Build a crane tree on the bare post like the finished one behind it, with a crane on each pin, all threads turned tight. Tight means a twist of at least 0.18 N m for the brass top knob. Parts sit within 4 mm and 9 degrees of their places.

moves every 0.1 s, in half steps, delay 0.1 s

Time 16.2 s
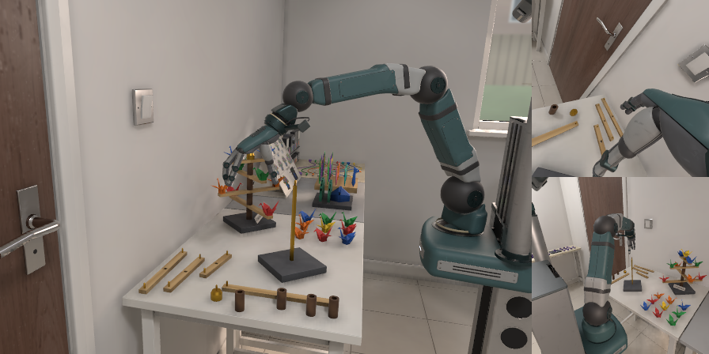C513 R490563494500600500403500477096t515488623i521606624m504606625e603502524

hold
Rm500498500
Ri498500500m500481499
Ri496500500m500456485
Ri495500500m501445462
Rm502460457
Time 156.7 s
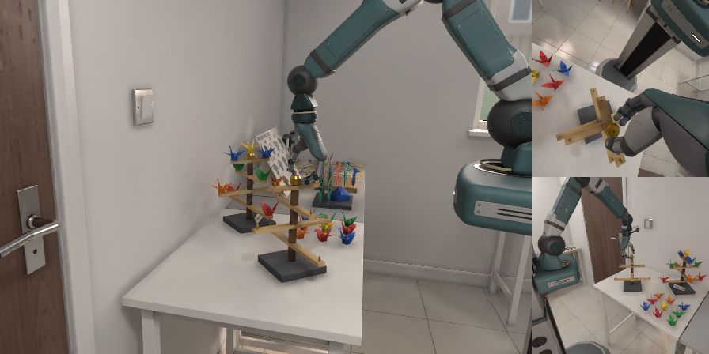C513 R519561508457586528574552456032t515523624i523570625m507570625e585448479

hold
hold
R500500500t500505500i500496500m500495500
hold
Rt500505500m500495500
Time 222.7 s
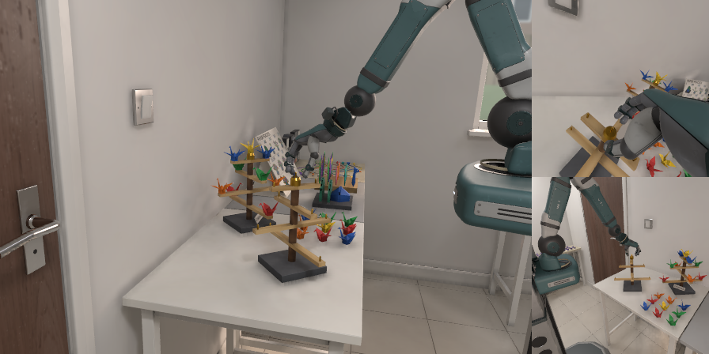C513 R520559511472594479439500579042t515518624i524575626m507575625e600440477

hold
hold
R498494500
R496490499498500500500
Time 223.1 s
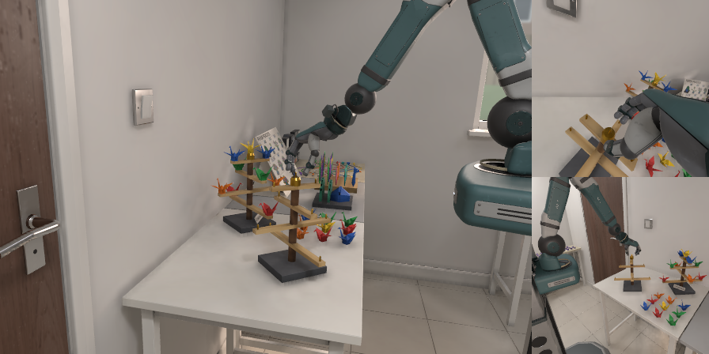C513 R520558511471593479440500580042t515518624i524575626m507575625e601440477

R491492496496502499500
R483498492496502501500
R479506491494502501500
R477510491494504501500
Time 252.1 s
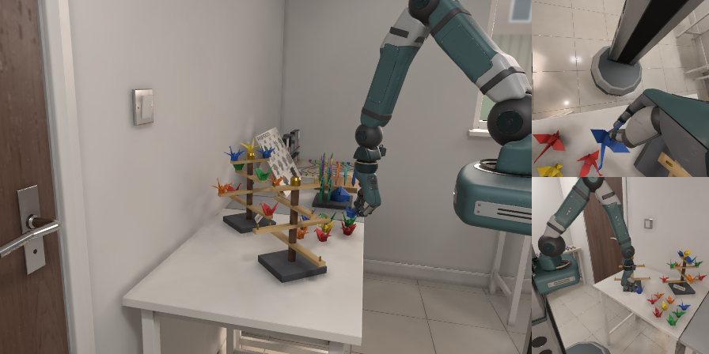C513 R568596539472580554536561429000t515538624i516556625m507544570e592455504

R490398426498498500500
R487400423498496500500
R483402420500496500500
R478406417500494500500
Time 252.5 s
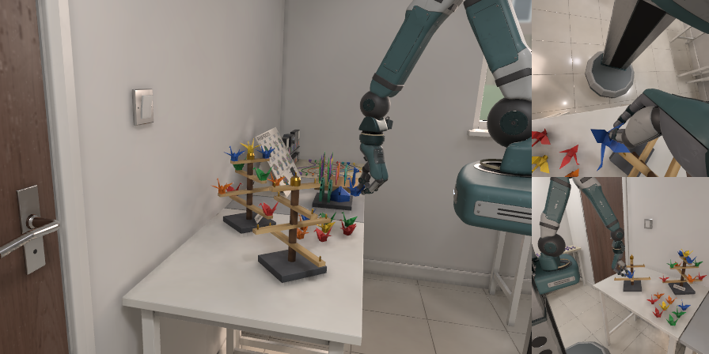C513 R566571521472580553537560430000t515538624i516556625m507544570e604440483

R464414414498494500500
R450426415498494498500
R426446421498498498500
R404464433500504500500
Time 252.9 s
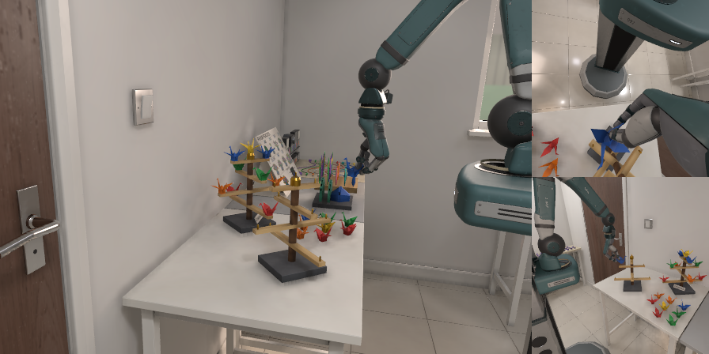C513 R558554504470580552540560431000t515538624i516556625m507544570e617435468

R384482453500510500500
R373494471500514500500
R367504488500520500500
R367506496500522500500
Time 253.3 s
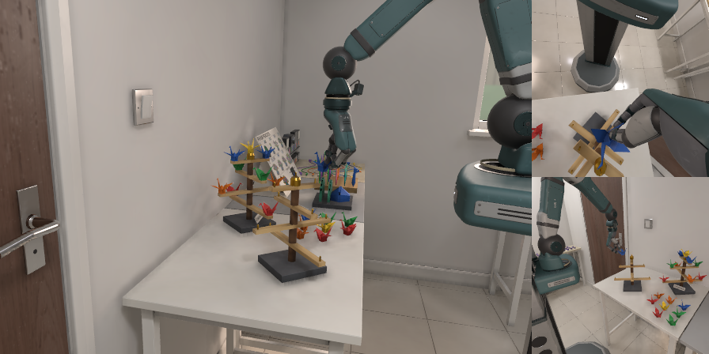C513 R534551495475580554534560428000t515538624i516556625m507544570e606437469

R376512503500522502500
R390518506502520502500
R421524506500514502500
R452528505500508502500
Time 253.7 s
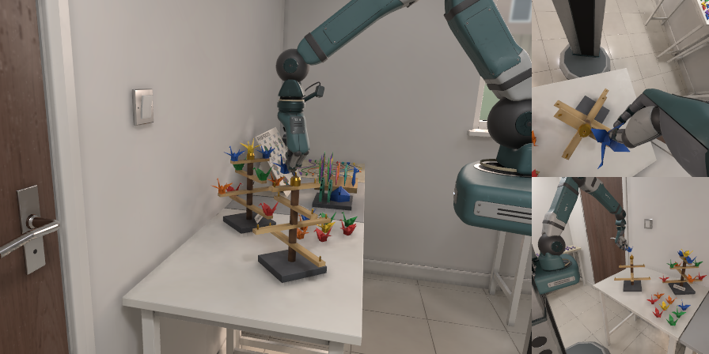C513 R513553495483580557524560424000t515538624i516556625m507544570e585447471

R479520503
hold
hold
R500500500
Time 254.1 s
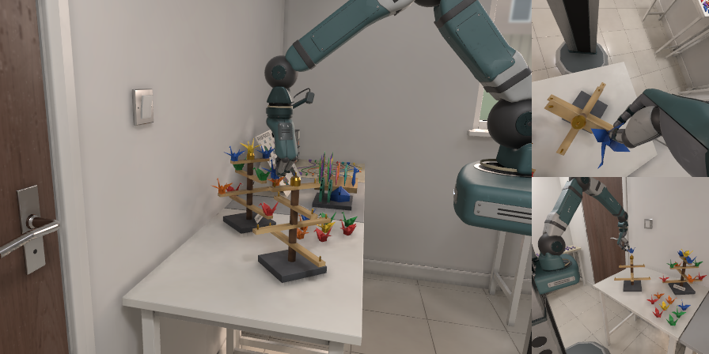C513 R507556496485580558521560423000t515538624i516556625m507544570e579451472

hold
R500504502499496494500
R499510504498492489500
R497516505498492491500
R497516503
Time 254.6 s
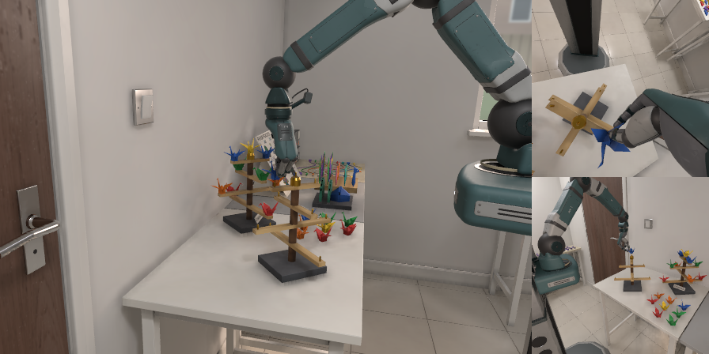C513 R507557496486581557525559423000t515538624i516556625m507544570e577452473

R502516500500500500500
R502516500
R502512502
hold
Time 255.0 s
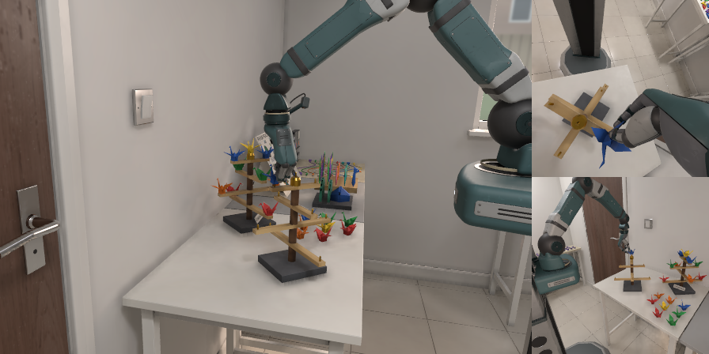C513 R507561496486581557527558423000t515539624i516556625m507544570e575454473

hold
R500500500
Rt500502500m500500499
Rt500501500i500499500m500500499
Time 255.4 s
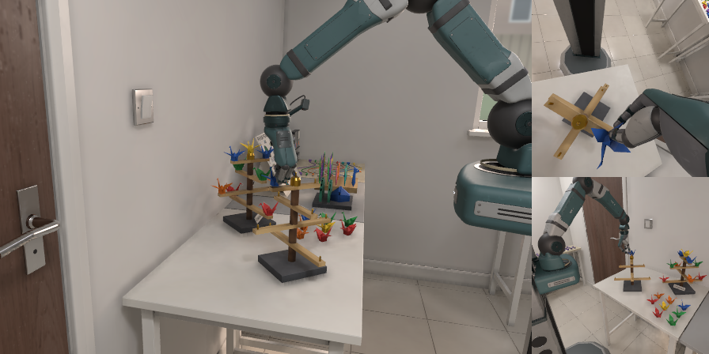C513 R507561497486581557527558423000t515538624i516556625m507544570e575454473

Rt500499500i500501500m500500501
Rt500497500i499503500m500500501
Rt500496500i499504500
hold
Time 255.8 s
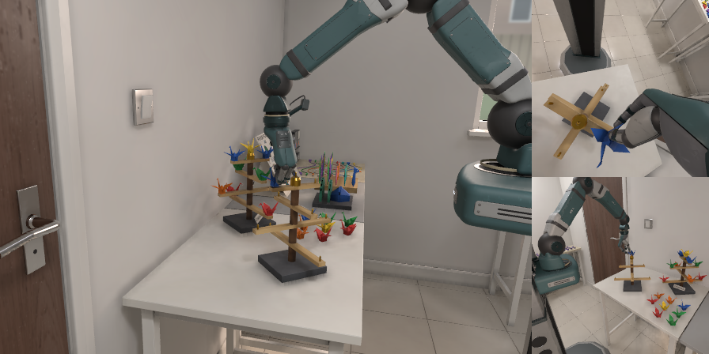C513 R506561497486581557527558423000t515537624i516557625m507544570e575454473

Rt500497500i500503500m500500502
Ri500502500
Rm500500502
Rt500499500m500500502
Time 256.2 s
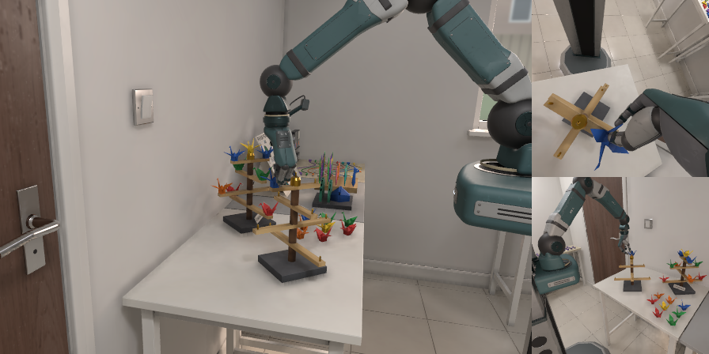C513 R506561497486581557527558423005t515533624i516561625m507544572e575454473

hold
R500498498
R501496496
R502486490500498500500
R508474483
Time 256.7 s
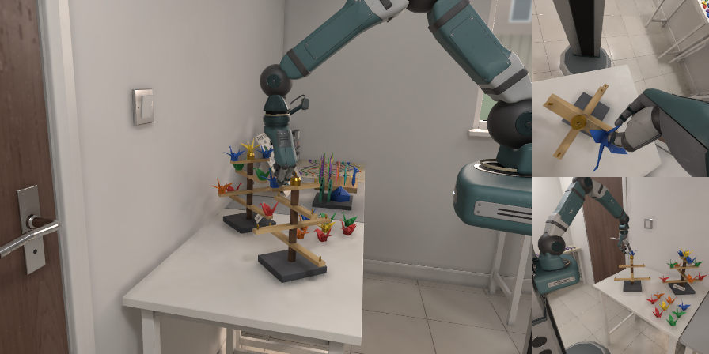C513 R507561496486581557527558423006t515532624i516562625m507544574e575454473

R517468479500508500500
R525470481502522500500
R538484488502542500500
R548500497502558498500
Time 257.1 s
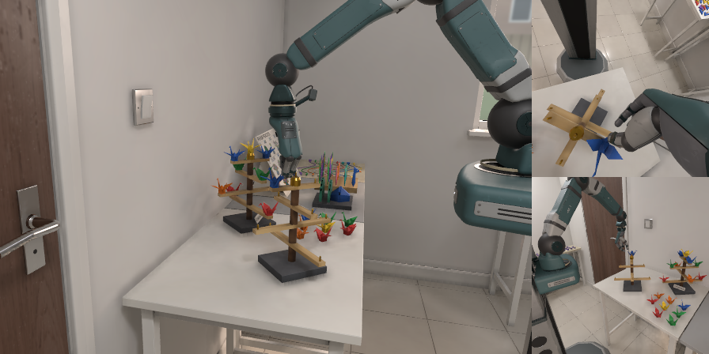C513 R511555492492581558519559421006t515532624i516562625m507544574e580450471

R552512504502568498500
R554518506502572500500
R552520508504572501500
R549520509502572498500
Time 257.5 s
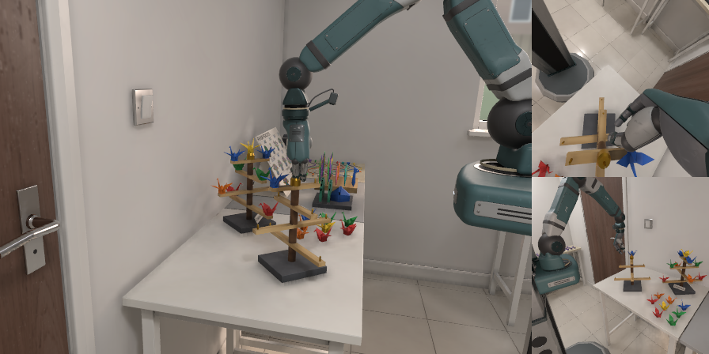C513 R523557493521580557480560423006t515532624i516562625m507544574e584447471

R548520513502574498500
R548522515502574500500
R548522515502572500500
R546522515502572500500
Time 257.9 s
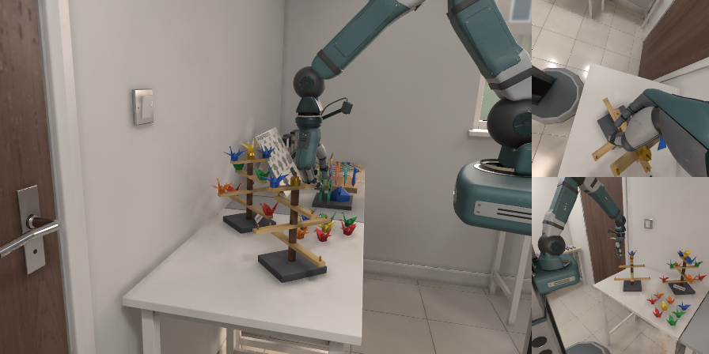C513 R534562495547578540444562445006t515532624i516562625m507544574e587446474

R544522516502574500500
R543522518502574500500
R543522520502572500500
R542520522502572498500
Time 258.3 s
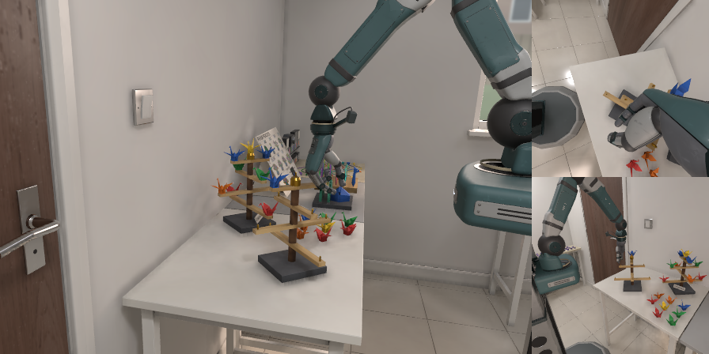C513 R544566497561578511424563483006t515532624i516562625m507544574e590444477

R540520521502572498500
R540520523502572500500
R540520523502574500500
R539520525502574500500
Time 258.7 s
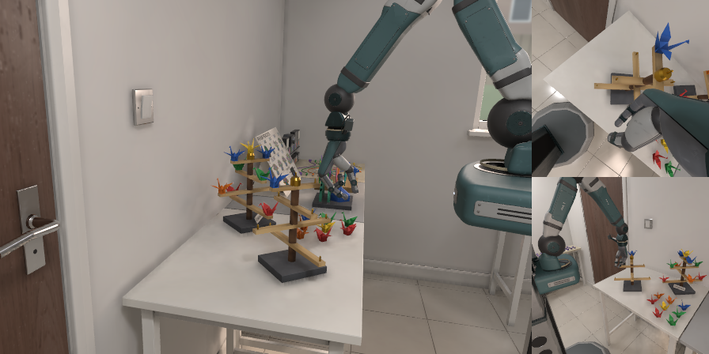C513 R553571501559578480426563524006t515532624i516562625m507544574e593444481

R537520527502572500500
R537520527502572500500
R535520526500572498500
R535520526500572498500
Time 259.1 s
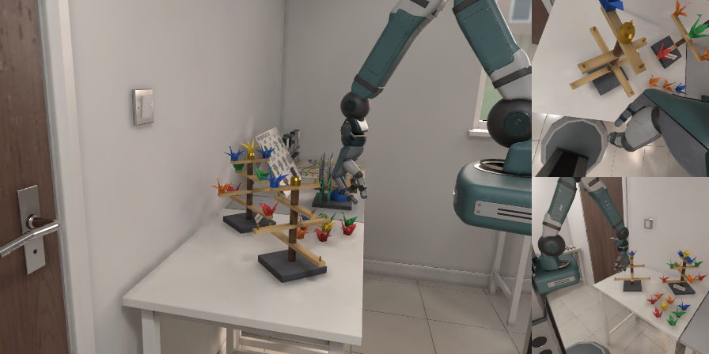C513 R560575505541578453449562560006t515532624i516562625m507544574e597444485

R533520528502572500500
R532520530502572500500
R530520531502572500500
R530520531502572500500
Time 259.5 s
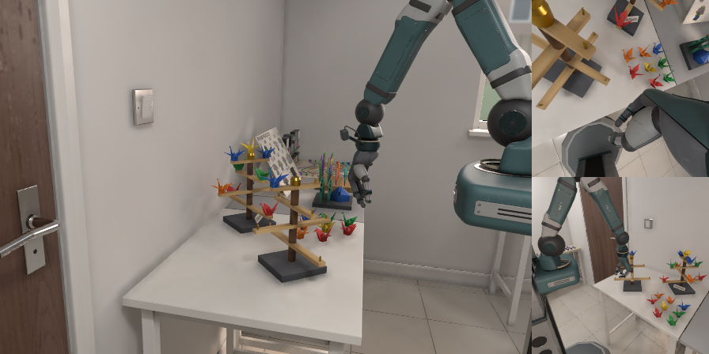C513 R566579511512578439487562577006t515532624i516562625m507544574e599444490

R527522533502572500500
R527522533500572500500
R525522534500574498500
R523520536502574500500
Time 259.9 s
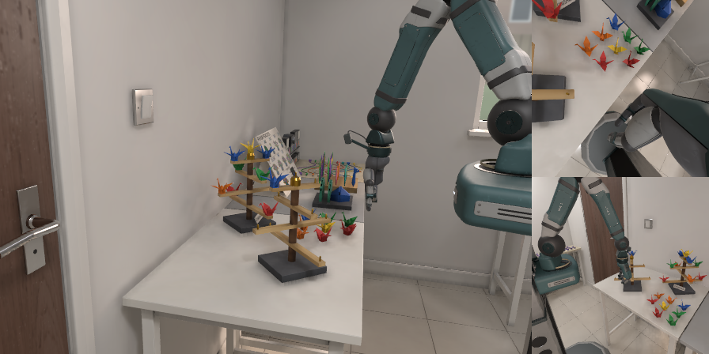C513 R570583517484579441523561576006t515532624i516562625m507544574e601445495

R520522537502572500500
R520522539502572500500
R517524543500572500500
R515524544500572500500
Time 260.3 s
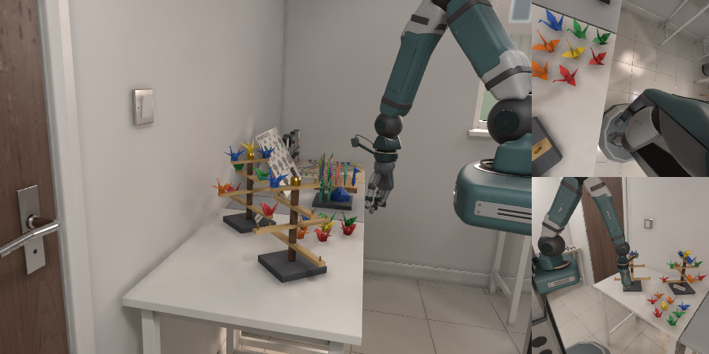C513 R574589527454580461563560550006t515532624i516562625m507544574e602448501

R515524544500574500500
R512524546502574500500
R510524547502572500500
R509526549502572500500
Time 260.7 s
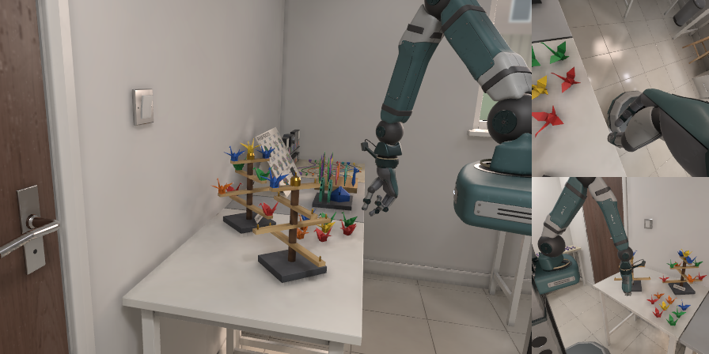C513 R576594538441580490579560511006t515532624i516562625m507544574e602452507

R507528551500574500500
R504528552500572500500
R504530554500572500500
R502532556502572500500
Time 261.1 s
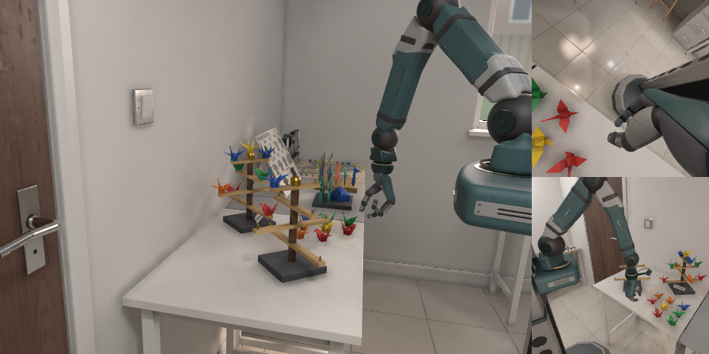C513 R578600550444580521575560470006t515532624i516562625m507544574e600458514

R500534555502566500500
R497536551502558500500
R495536540500544500500
R493532529500530500500
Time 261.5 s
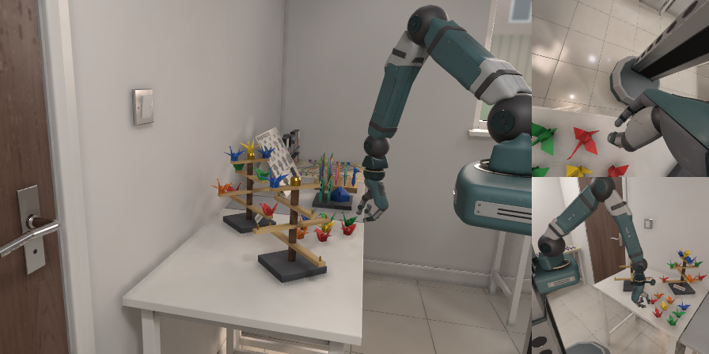C513 R578607562460580544554560441006t515532624i516562625m507544574e598466521

R496518516
hold
hold
hold
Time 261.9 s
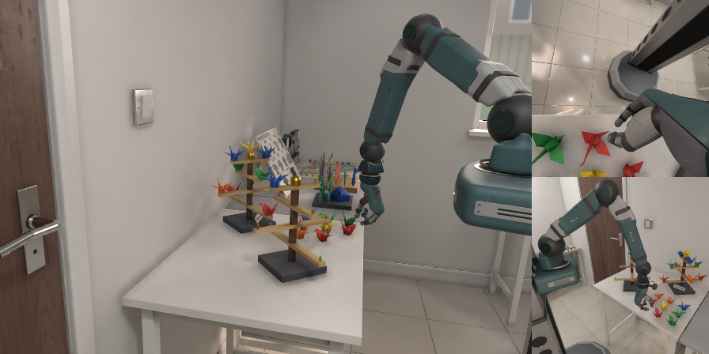C513 R578610565464580548548560436006t515532624i516562625m507544574e596471525

R497510503
R497520505
R494528509
R491532510
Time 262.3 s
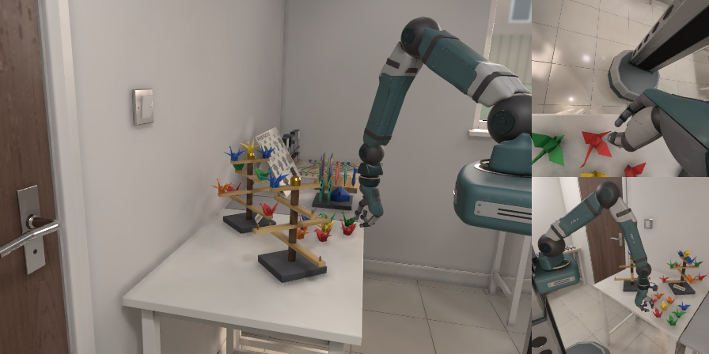C513 R577613566464580548548560436006t515532624i516562625m507544574e596472526

R491532512
R489528514
R489524514
R491522512
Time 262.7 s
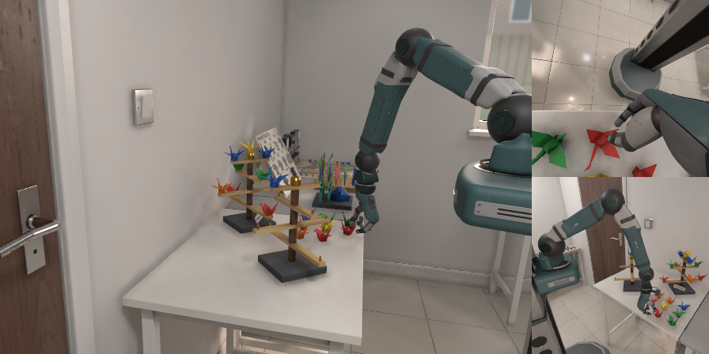C513 R575620569464580548548560436006t515532624i516562625m507544574e594478529

hold
R500504502
hold
hold
Rt500505500i500496500
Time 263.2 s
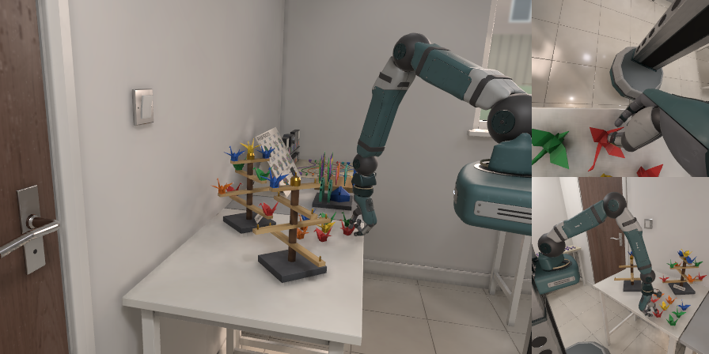C513 R574622570464580548548560436006t515532624i516562625m507544574e593482530

hold
Rt500505500i500495500
Rt500505500i500495500
Rt500505500i501495500
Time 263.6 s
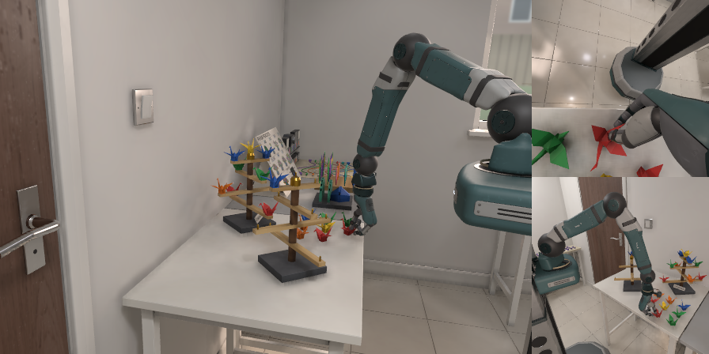C513 R574622570464580548548560436000t515537625i516557626m507544574e593482530

Rt500501499i500498499
Rt501503498i501497498m500499498
Rm500499497
R498486498t501506499i501495499m500500497
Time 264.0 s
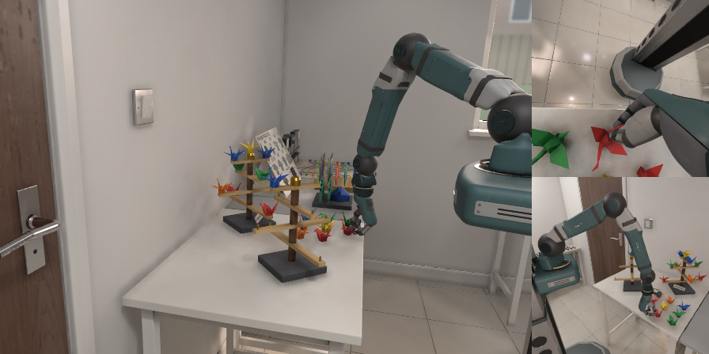C513 R574622570464580548548560436000t515538624i516556625m507544573e593481530

R499464496500498500500t500505499m500500498
R499442477500492500500
R499430449500486500500
R497430421498476500500
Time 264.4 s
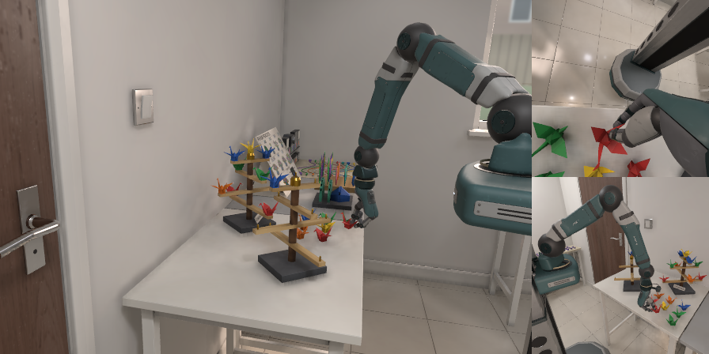C513 R574613567462580546551560438000t515538624i516556626m507543570e594475527

R496438399498468500500
R495448386498462500500
R494458382496458499500
R493464379497454497500
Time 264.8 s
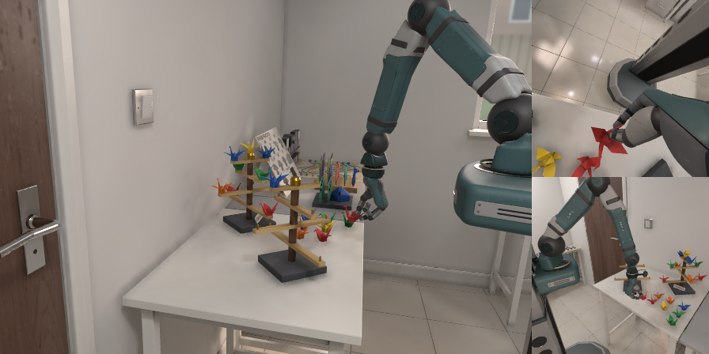C513 R573601545452580536564560451000t515538624i516556626m507543570e595460513

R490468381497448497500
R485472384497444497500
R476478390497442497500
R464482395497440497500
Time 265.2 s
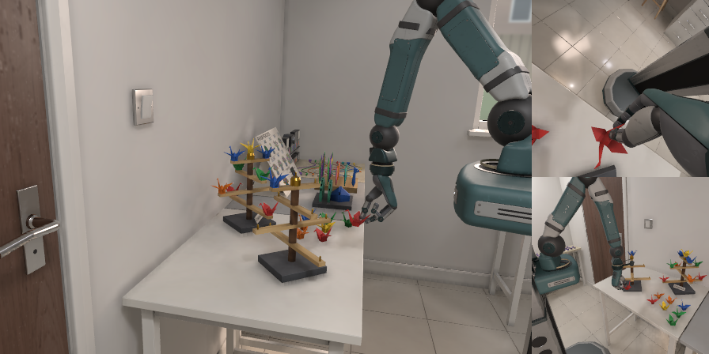C513 R570594519444582514578558477000t515538624i516555626m507543570e594451499

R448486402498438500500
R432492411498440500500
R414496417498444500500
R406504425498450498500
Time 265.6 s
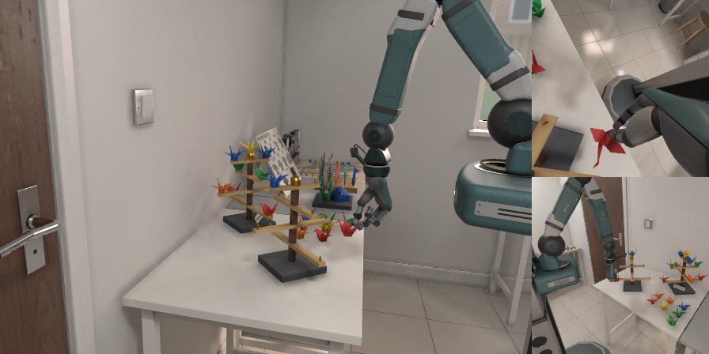C513 R558592497444582489581557511000t515539624i517555626m507543570e589448486

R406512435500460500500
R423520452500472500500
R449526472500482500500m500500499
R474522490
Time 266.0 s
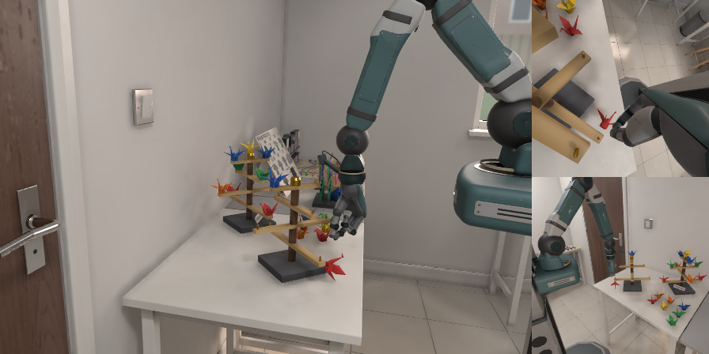C513 R541594484450583474576556532000t515541623i517552625m507543570e579452477

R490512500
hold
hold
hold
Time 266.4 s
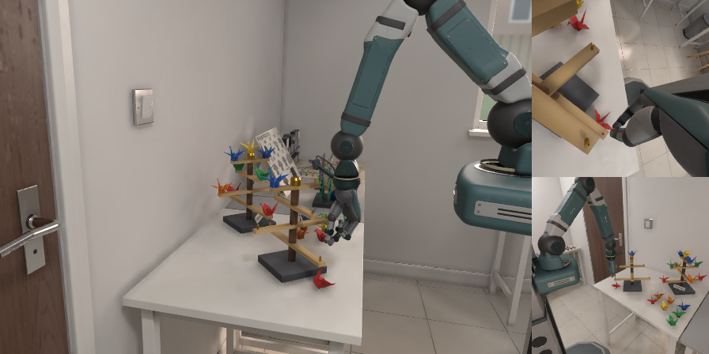C513 R539597483450582473576557533000t515541624i517553625m507543569e575454477

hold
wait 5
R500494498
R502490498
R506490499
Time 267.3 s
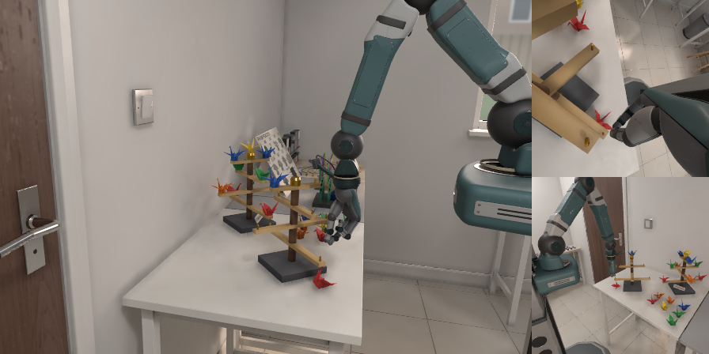C513 R539596483450582473576557533000t515541624i517553625m507543569e576454476

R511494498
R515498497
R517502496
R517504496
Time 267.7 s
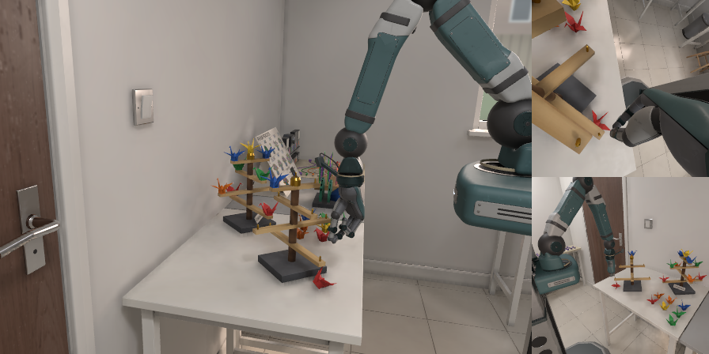C513 R541595483450582473576557533000t515541624i517553625m507543569e577453476

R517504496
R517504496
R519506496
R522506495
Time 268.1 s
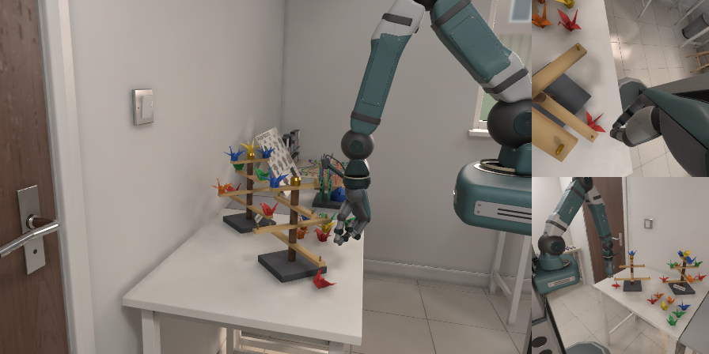C513 R545596482450582473576557533000t515541624i517553625m507543569e578452476

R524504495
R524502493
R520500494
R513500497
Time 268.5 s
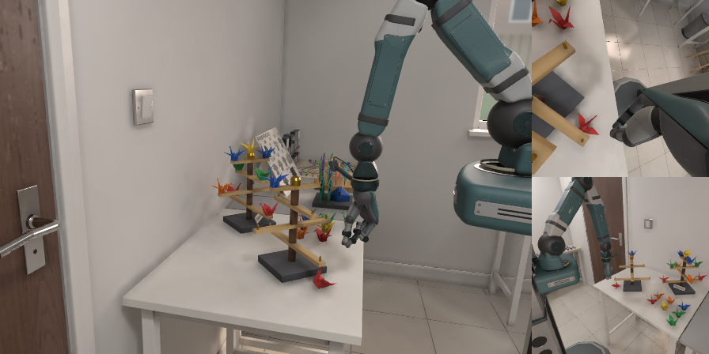C513 R550597481450582473576557533000t515541624i517553625m507543569e578452476

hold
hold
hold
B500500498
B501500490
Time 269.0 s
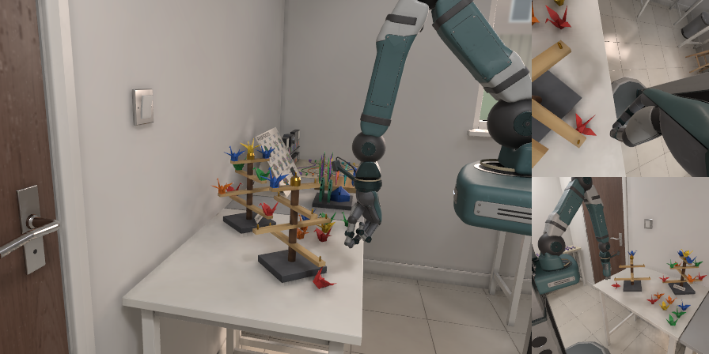C513 R551597481450582473576557533000t515541624i517553625m507543569e579452476

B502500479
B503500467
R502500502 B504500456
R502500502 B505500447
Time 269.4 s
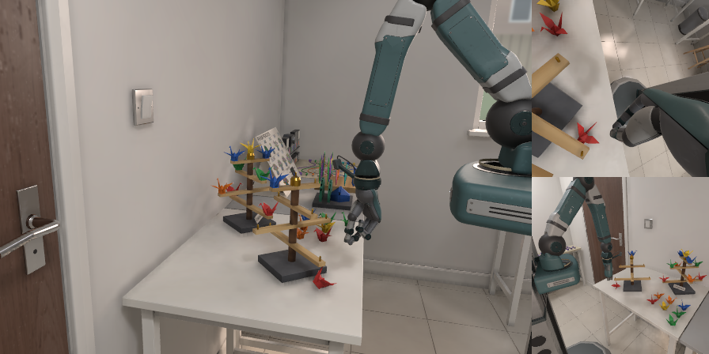C513 R552597485449582476577557529000t515541624i517553625m507543569e579452479

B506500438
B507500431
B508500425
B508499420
